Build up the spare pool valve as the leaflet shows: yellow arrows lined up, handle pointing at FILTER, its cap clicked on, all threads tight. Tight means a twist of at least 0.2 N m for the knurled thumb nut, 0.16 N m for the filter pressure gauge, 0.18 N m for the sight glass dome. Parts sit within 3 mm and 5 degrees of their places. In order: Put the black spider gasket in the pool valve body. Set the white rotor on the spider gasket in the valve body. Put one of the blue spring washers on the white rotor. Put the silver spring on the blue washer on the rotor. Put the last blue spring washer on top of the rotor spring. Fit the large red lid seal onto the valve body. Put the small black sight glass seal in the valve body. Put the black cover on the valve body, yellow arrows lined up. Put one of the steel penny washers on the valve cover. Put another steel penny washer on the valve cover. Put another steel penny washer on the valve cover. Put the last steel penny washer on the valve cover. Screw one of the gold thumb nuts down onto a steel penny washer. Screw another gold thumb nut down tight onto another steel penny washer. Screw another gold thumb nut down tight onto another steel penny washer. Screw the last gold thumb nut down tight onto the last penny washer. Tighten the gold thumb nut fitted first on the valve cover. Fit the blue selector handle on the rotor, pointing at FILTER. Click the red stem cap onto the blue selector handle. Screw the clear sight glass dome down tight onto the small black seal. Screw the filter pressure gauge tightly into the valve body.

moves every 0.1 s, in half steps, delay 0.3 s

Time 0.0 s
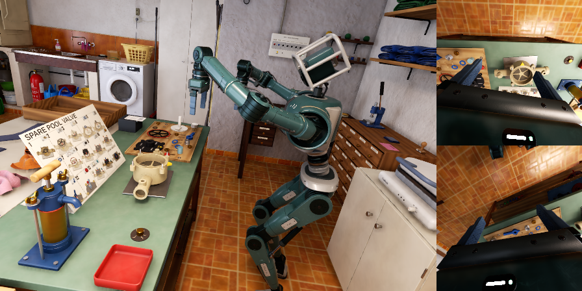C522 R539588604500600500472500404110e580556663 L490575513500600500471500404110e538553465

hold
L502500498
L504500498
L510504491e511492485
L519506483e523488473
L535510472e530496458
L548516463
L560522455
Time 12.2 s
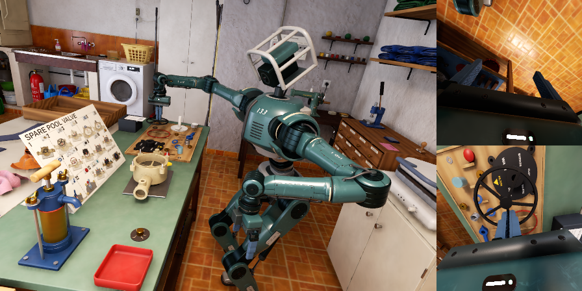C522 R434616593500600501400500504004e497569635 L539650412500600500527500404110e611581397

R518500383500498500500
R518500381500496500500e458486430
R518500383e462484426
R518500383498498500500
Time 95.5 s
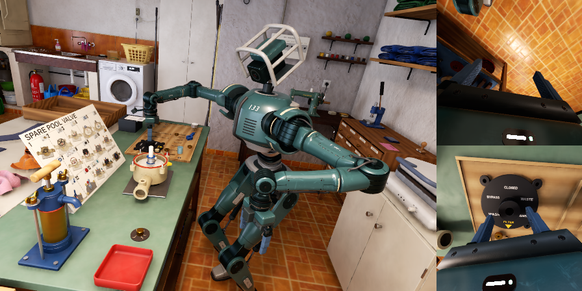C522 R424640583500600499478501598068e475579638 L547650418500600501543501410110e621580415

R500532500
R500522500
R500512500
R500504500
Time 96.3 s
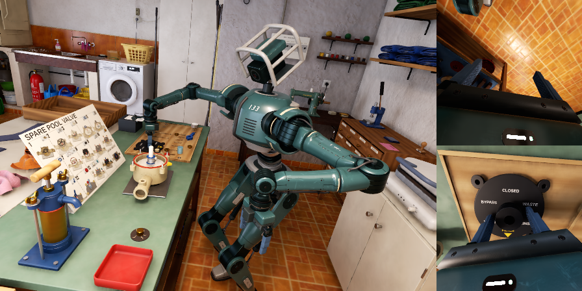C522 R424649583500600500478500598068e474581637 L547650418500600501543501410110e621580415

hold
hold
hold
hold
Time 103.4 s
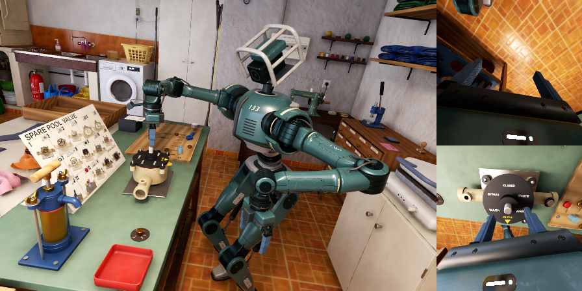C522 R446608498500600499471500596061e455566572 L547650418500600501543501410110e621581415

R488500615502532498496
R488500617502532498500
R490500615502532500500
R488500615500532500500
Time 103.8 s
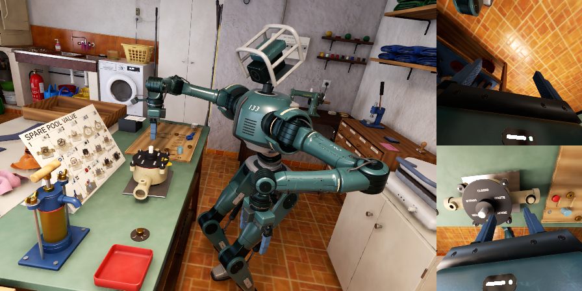C522 R444608516499600499488501599058e454567590 L547650418500600501543501410110e621581415

R488500617500532500496
R488500615502532498500
R488500615502532498500
R488500615500532500500
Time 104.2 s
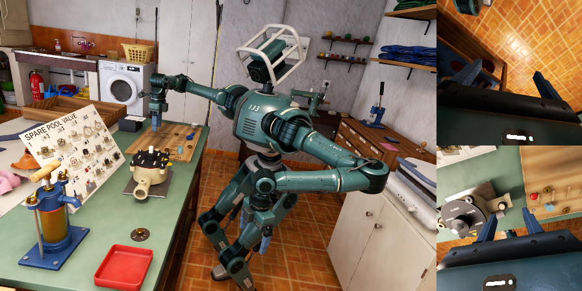C522 R442608540499600499512501599054e459568613 L547650418500600501543501410110e621581415

R488500617500532500495
R488498617502534500500
R488498617502534500500
R488500615502532500500
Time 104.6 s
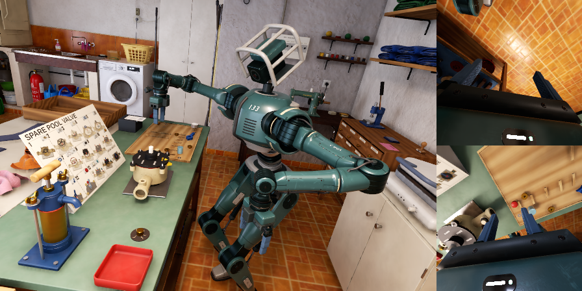C522 R440608565499600499535501594050e470571632 L547650418500600501543501410110e621581415

R486502617500532500496
R486502615500532500500
R488508615502532500500
R488518615502532500500
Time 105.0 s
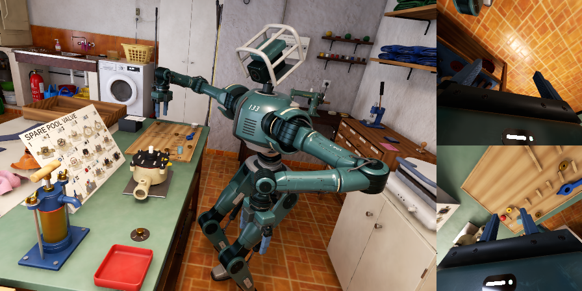C522 R438608590499600500556501583045e483574646 L547650418500600501543501410110e621581415

R488532617502532500495
R488544617500532500500e547512524
R488552615500532500500e541514518 Le500498502
R488556615502532500500
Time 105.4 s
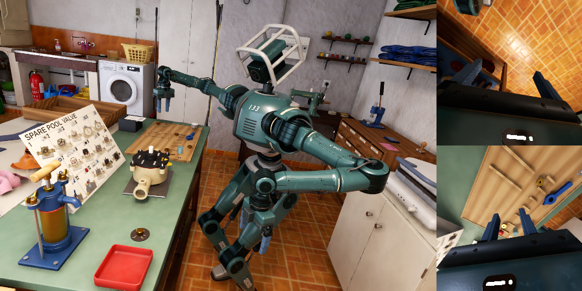C522 R436610614500600500574500567041e496576654 L547650418500600501543501410110e621581415

R486556617502532502496
R488558617502532500500
R488558617500532502500
R488558615502532502500
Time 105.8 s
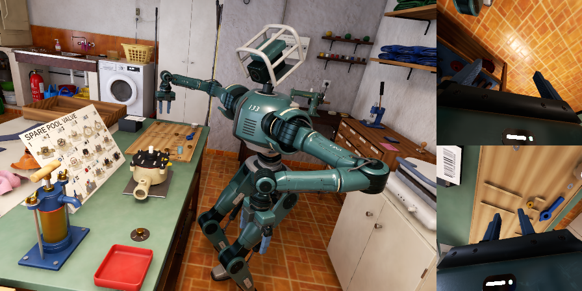C522 R433620639500600499588500548036e505578658 L547650418500600501543501410110e621580415

R488556613502532500496
R487556605502528500500
R488552587502524502500
R491544561502518502500
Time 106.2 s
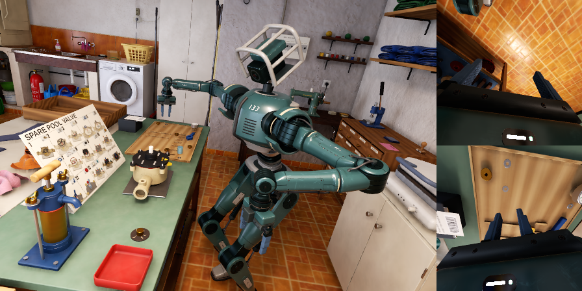C522 R432632663500600499597500526032e507577658 L547650418500600501543501410110e621580415

R494530534500510500500
R497518514
hold
hold
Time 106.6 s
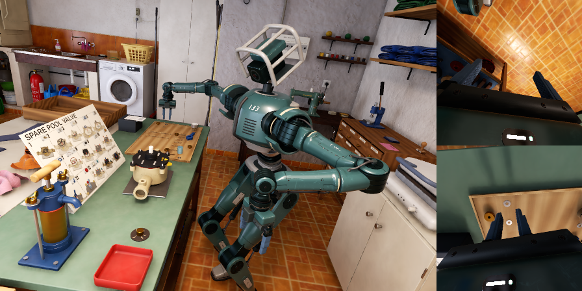C522 R430643682500600500600500508028e500577656 L547650418500600501543501410110e621580415

hold
R498508500
R498518498502500502500
R498530498
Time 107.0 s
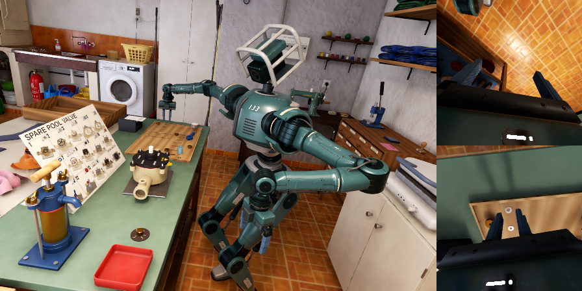C522 R430645683500600500600500507028e498578655 L547650418500600501543501410110e621580415

R498534498
R498528500
R498518500
hold
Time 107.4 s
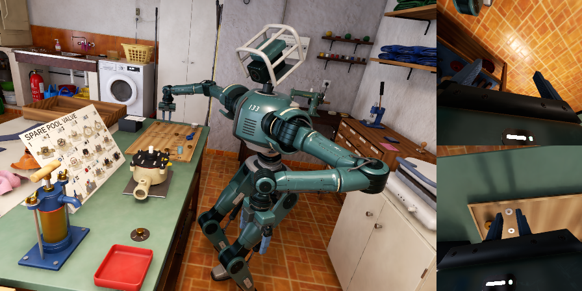C522 R429649683499600501600501507028e497578655 L547650418500600501543501410110e621580415

R500506500
hold
R500506500500500500497
hold
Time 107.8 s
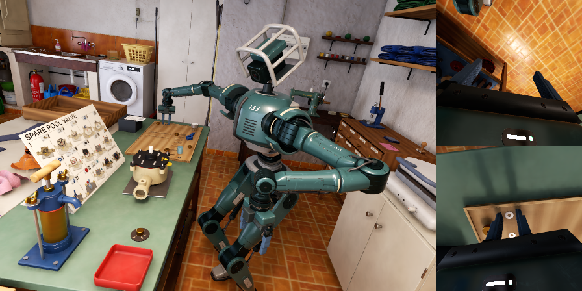C522 R429653683499600500600501506028e496578654 L547650418500600501543501410110e621580415

R500506500500500500497
R498506500500500500497
hold
R498506500500500502497
hold
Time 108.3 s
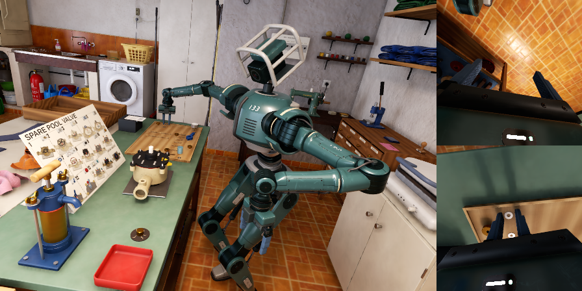C522 R429653683500600500600500506025e496578654 L547650418500600501543501410110e621580415

R498506500500500500497
hold
R496506500500500500497
hold
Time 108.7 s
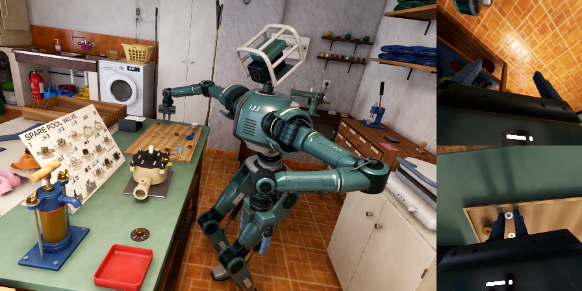C522 R429653683499600500600501506020e496578654 L547650418500600501543501410110e621580415

R498506500500500502497
hold
R498506500502500500497
hold
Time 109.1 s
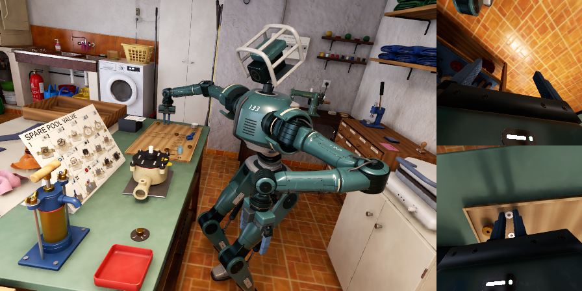C522 R429653683500600500600500506017e495578654 L547650418500600501543501410110e621580415

hold
R498502500
R498494500
R498476500
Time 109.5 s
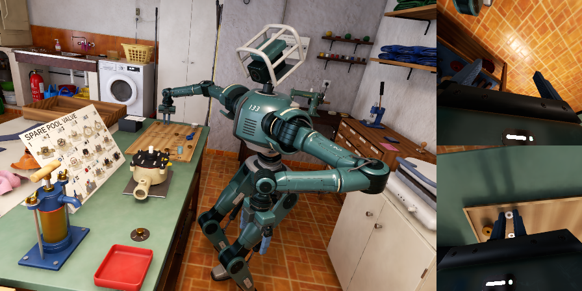C522 R429653683500600501600500506016e496578654 L547650418500600501543501410110e621580415

R500454500500500502497
R500434500
R498424496
R497418490500498498500e510500505
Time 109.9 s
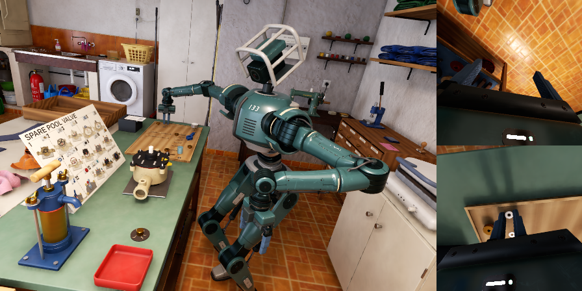C522 R429651683500600501600500506016e496578654 L547650418500600500543500410110e621580415

R499416476500494498500e510502503
R501418450500488500500e514502507
R502422424500484500500e516500507
R503434400500478500500e510500505
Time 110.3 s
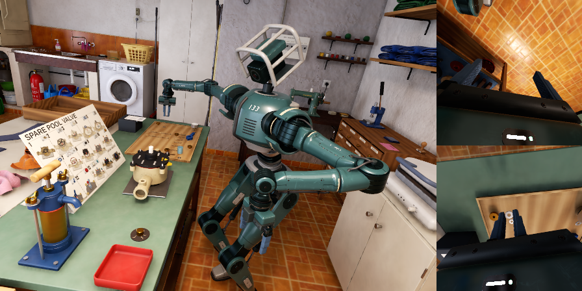C522 R429635682499600501600501507016e500577656 L547650418500600500543500410110e621581415

R502450386500474498500e504500502
R504472380498474498500e498500498
R504488378498474498500e492500496
R506496378498472498500e486498495
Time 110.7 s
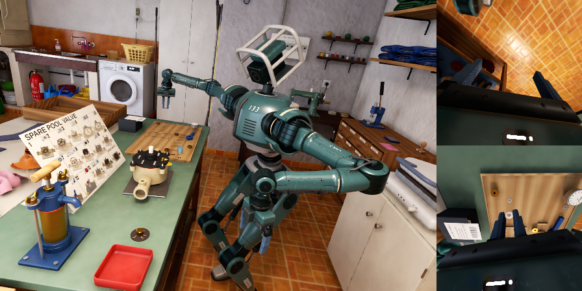C522 R429619668499600501598501518016e503577657 L547650418500600500543500410110e621581415

R506500378498472498500e478496491
R506502376498472498500
R504504376498472498500
R504502380498474498500
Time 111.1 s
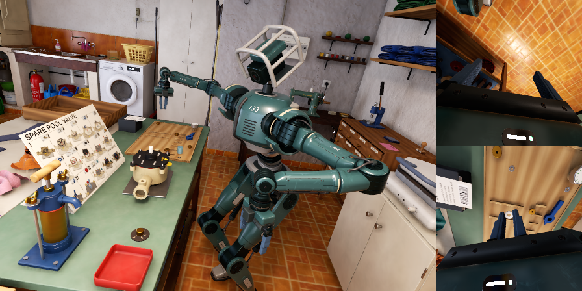C522 R430615644499600501593501536016e502577657 L547650418500600500543500410110e621581415

R504502380498474500500
R506500380500472500500e448490467
R506500382500472498500e444484461 Le498492498
R504500382498474498500e442484453
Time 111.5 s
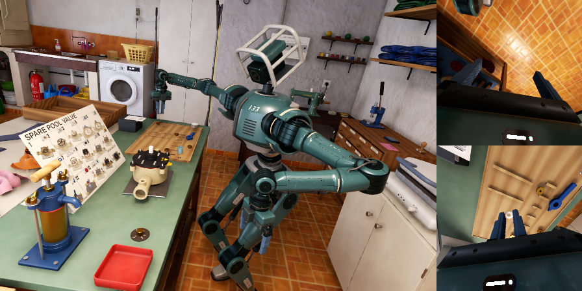C522 R430615618500600501584500554016e494576653 L547650418500600500543500410110e621581415

R504502384498474500500
R504500382500474500500
R504500382500474500500
R504502384500474500500
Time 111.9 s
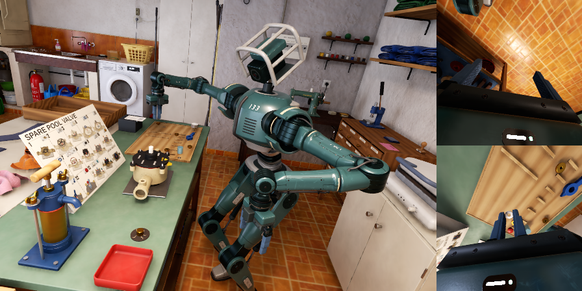C522 R430615593500600501572500569016e482574645 L547650418500600500543500410110e621580415

R504502382498474500500
R504500382498474500500
R504500382500474500500e453486408
R504500382500472500500
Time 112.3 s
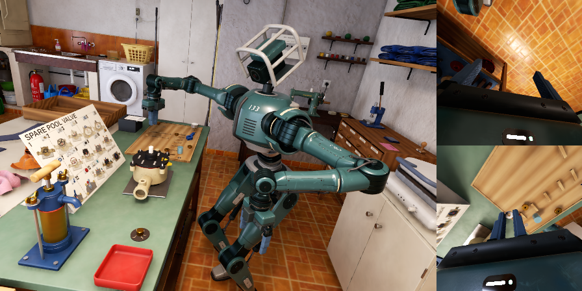C522 R431615568500600501557499582016e469572631 L547650418500600500543500410110e621581415

R502500382500472500500
R502502384498474500500
R504504382498474500500
R504504382498474500500
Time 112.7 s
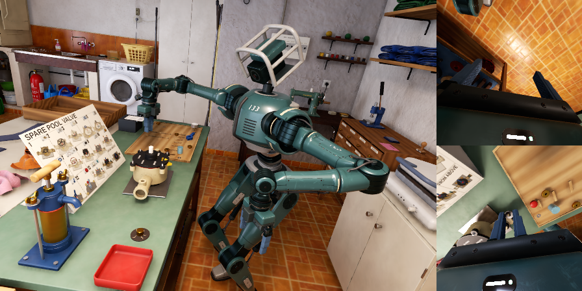C522 R431615543500600501540499592016e458569612 L547650418500600500543500410110e621581415

R504504382500474500500
R502504382500474502500
R502504384498474502500
R502504390498474502500
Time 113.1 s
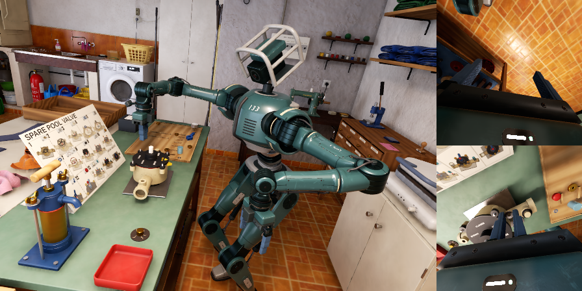C522 R432616518500600501522499598016e454569589 L547650418500600500543500410110e621581415

R501506400498478502500
R500506424500484502500
R499504450500488500500
R497504476
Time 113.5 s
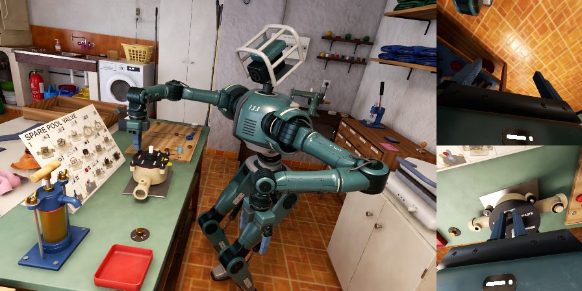C522 R432617493500600501503499600016e456569564 L547650418500600500543500410110e621581415

hold
R498502500
hold
hold
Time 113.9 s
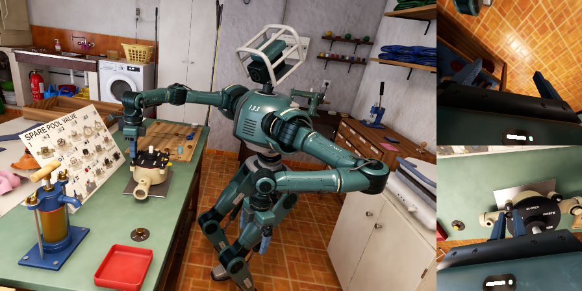C522 R433618481501600501493499600016e462570550 L547650418500600500543500410110e621581415

R498502500
R498506500
R500512500
R500516500
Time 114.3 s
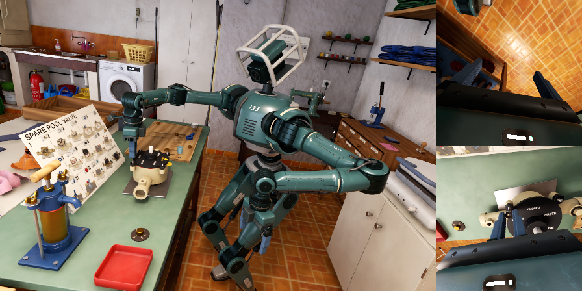C522 R432618481500600501494499600016e462570550 L547650418500600501543500410110e621581415

R498516500498500500500
R498516502
R500518502
R502520500
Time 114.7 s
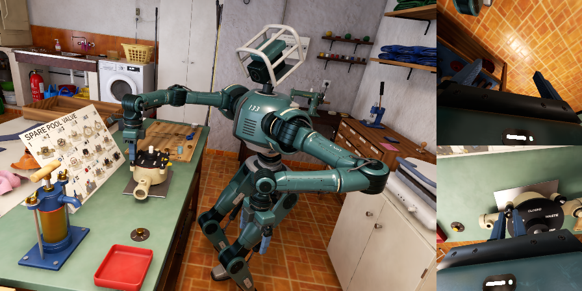C522 R432621481500600500494500600016e462571550 L547650418500600501543501410110e621581415

R502516498
R500510500
hold
R500502500
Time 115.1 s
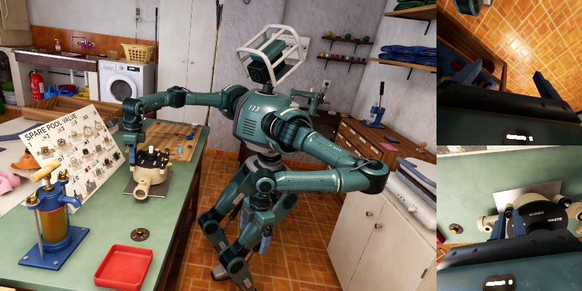C522 R432625481500600500494500600016e461573551 L547650418500600501543501410110e621581415

hold
hold
R500500500500500500511
hold
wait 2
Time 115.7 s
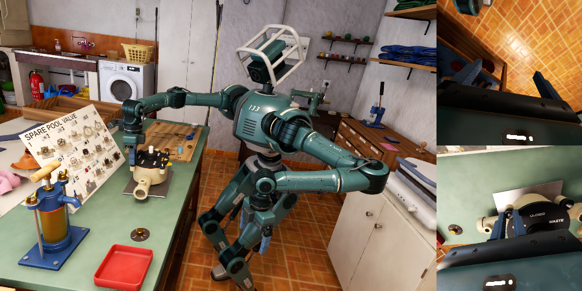C522 R432625481500600500494500600016e461574551 L547650418500600501543500410110e621581415

R500498500
R500492500
R500478500
R500462500
R500456502
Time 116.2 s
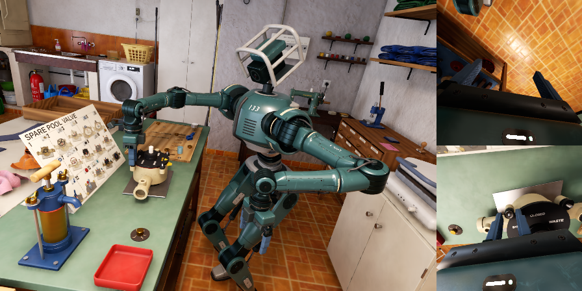C522 R432625481500600500494500600027e461574551 L547650418500600501543500410110e621581415

R501460510
R498472530
R497488556
R496498582
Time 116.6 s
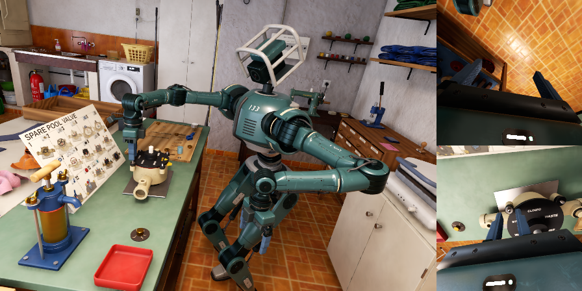C522 R432618482500600500494500600027e461569551 L547650418500600501543501410110e621581415

R497500602
R498500612
R498500618
R496500620
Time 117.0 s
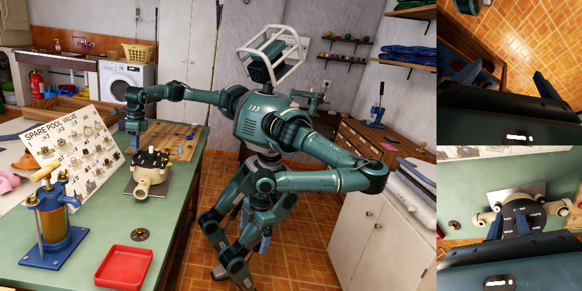C522 R432615492500600500494500600027e457569563 L547650418500600501543501410110e621581415

R496500620e506496616
R496500618e514498609
R496500620
R496502620
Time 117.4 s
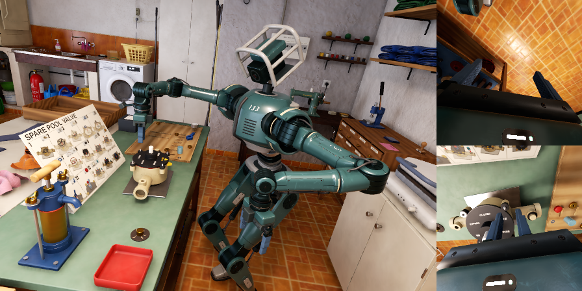C522 R431615517499600499494501600027e454569588 L547650418500600501543501410110e621581415

R496502618
R496500616
R496498618
R496500618
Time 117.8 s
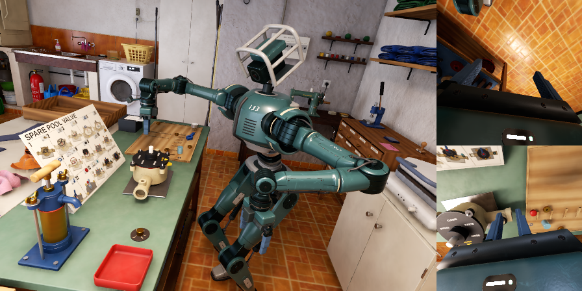C522 R431615542499600499494501600027e458570611 L547650418500600501543501410110e621581415

R496500618
R496500618
R494500618
R494506618
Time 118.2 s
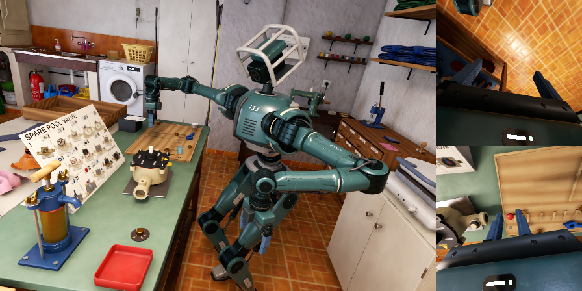C522 R430615570500600499494501600027e472573635 L547650418500600501543501410110e621581415

R494514618
R496524616
R496534618
R496542620
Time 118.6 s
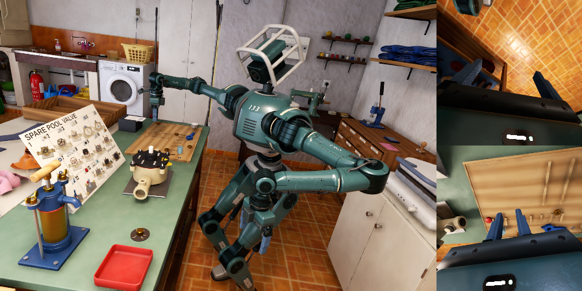C522 R430615592500600499494501600027e482575645 L547650418500600501543501410110e621581415

R496546618
R496548620
R494548618
R494548616e527508511 Le500500502
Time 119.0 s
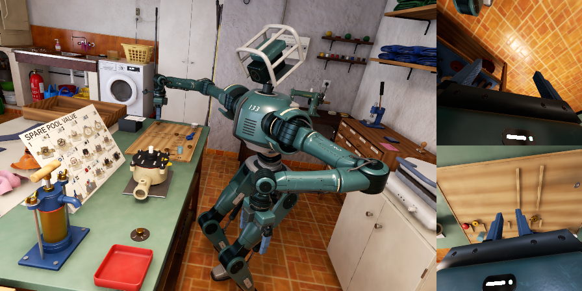C522 R429622616500600499494501600027e494576653 L547650418500600501543501410110e621581415

R496548618
R496546614
R498546610
R497542590
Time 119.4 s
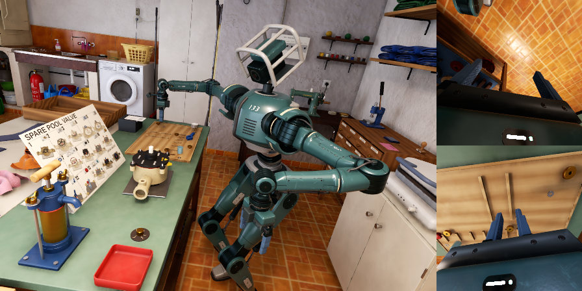C522 R429632642500600499494501600027e502577657 L547650418500600501543501410110e621581415

R497536564
R498526536
R499514516
R498506502502500500500
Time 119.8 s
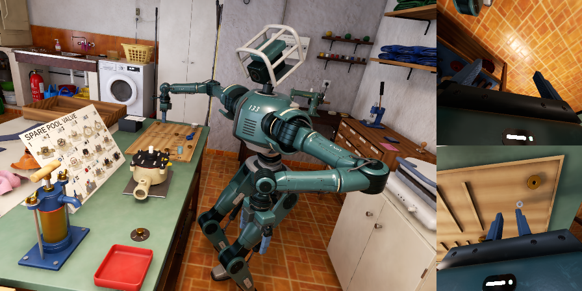C522 R429642664500600499494501600027e503577657 L547650418500600501543501410110e621581415

hold
hold
R500500500
hold
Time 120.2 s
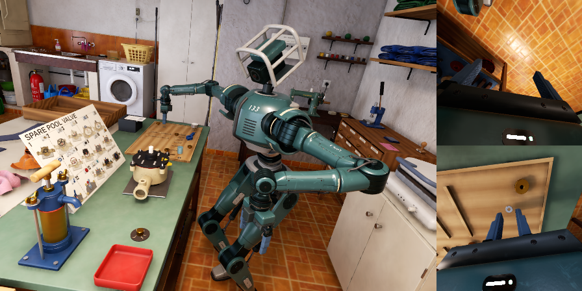C522 R428646669500600499494501600027e501578656 L547650418500600501543501410110e621581415

R500504500
R500512500500500502500
R500522500
R500532502
R500532500
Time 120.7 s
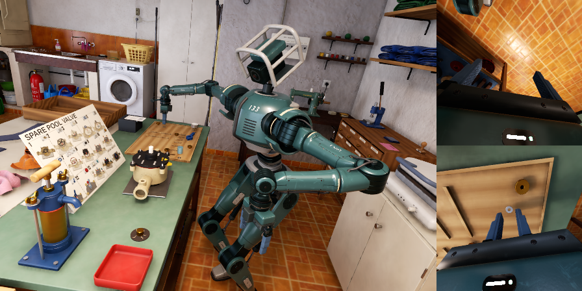C522 R428646669500600500494500600027e501578656 L547650418500600501543500410110e621581415

R500522500
R502510500
hold
hold
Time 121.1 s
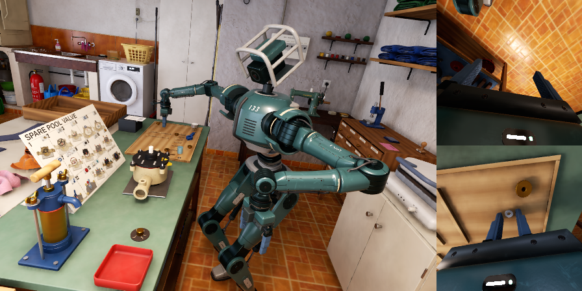C522 R428652669499600500494500600027e500578656 L547650418500600501543500410110e621581415

R502506500500500500497
hold
R502506502500500500497
R500506502500500498497
hold
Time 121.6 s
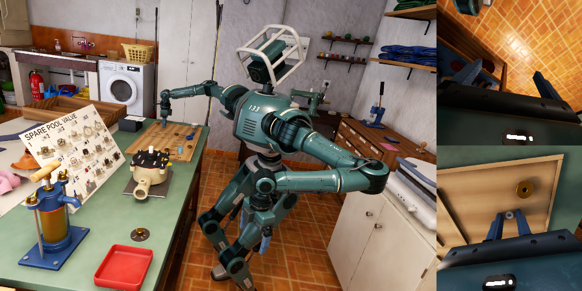C522 R428652669499600500494500600027e500578656 L547650418500600501543501410110e621581415

R500506500500498500497
hold
R502506502500500500497
hold
